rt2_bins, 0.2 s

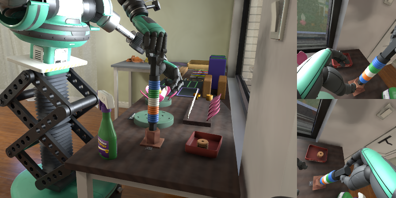R 522 -123 277, 1 0 -100, 91 -41 1, 8, tips 14 31 124, 15 63 125, 7 45 63, -10 43 56, -22 42 51. L 516 -17 174, 0 -80 -61, -100 -1 1, 55, tips 15 -12 124, 24 -81 125, 6 -82 126, -10 -40 66, -21 -39 60. Base. Camera 800 -821 370, -38 88 -28, 92 40 2

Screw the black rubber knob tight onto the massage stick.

0 128 128 128 128 128 128 255 128 128 128 128 128 128 128 128 128 128 128 128 128 128 128 128 128 128 128 128 128 109 128 128 128 128 128 128 128 128 128 128 128 128 128 128 128 128 128 128
